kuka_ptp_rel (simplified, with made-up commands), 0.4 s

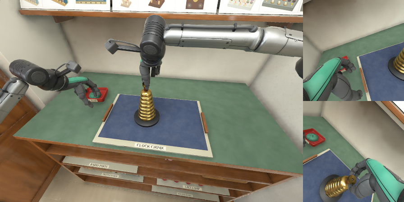R joints 114 27 -97 100 69 -77 76, 556 -5 215, -1 1 -100, 100 2 -1, 19, tips 13 30 124, 24 65 126, 6 63 125, -10 40 59, -21 39 54. L joints 38 47 -18 113 53 -80 37, 554 221 147, -1 -29 -96, -100 0 1, 59, tips 15 -10 124, 24 -84 126, 6 -84 125, -10 -40 66, -21 -39 59. Torso joints 245. Base. Camera 163 -5 484, 74 -4 -68, -5 -100 1

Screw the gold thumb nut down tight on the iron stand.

R: PTP_REL {A1 1.01, A2 -11.77, A3 -1.62, A4 -11.34, A5 4.67, A6 -18.67, A7 28.52}
R: GRIP(20.3)
R: SET_thumb({thumb_x -3.6, thumb_y -18.7, thumb_z 5.3})
R: SET_index({index_x 2.0, index_y 11.5, index_z 3.1})
R: SET_middle({middle_x 0.3, middle_y 8.1, middle_z 2.3})
R: SET_ring({ring_x 0.2, ring_y -0.2, ring_z 1.2})
L: PTP_REL {A1 0.17, A2 -0.04, A3 -0.07, A4 0.18, A5 -0.08, A6 -0.20, A7 0.18}
L: GRIP(59.4)
